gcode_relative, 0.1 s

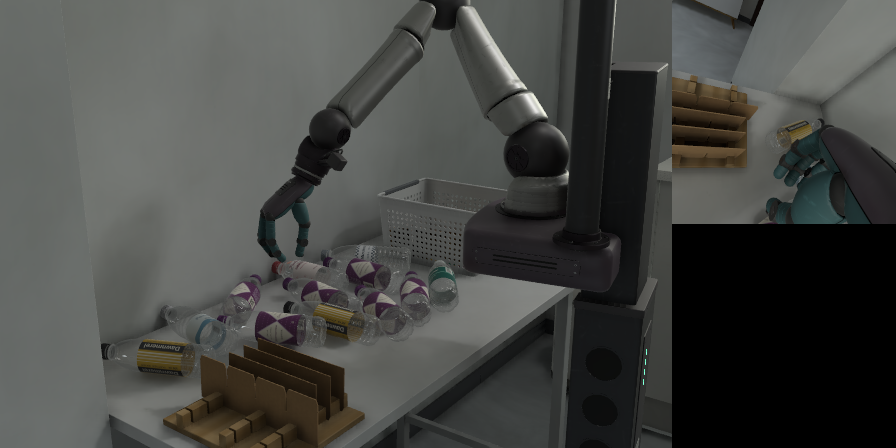R 442 247 983, -9 -5 -99, 66 75 -10, 20, tips 15 30 124, 21 65 125, 4 64 125, -13 65 121, -28 67 109. Base. Camera -303 1418 1453, 46 -84 -29, -88 -48 -2

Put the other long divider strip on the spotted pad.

G91 G1 X-3.8 Y22.9 Z-0.3 A0.8 B-0.5 C4.1 S19.9
